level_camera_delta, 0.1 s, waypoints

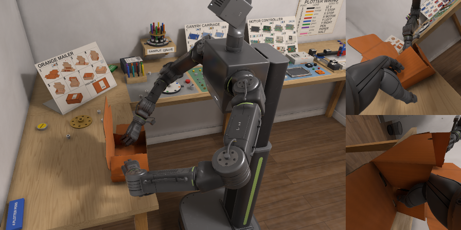R -219 900 1040, -67 74 -5, 8 1 -100, 0, tips 13 33 103, 18 43 106, 4 43 105, -10 40 101, -22 39 92. L -138 816 757, -11 94 33, 30 35 -89, 68, tips 13 1 105, 17 -80 105, 4 -80 105, -10 -80 102, -23 -80 90. Base. Camera 1769, 0 57 82, 100 -1 0

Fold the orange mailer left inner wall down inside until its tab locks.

R501504500499500502500t503524488i498479489m500498499r500498499l500499500 L500500520500502500497t500495500i500504500m499501500r500503500l500501501 B500500500
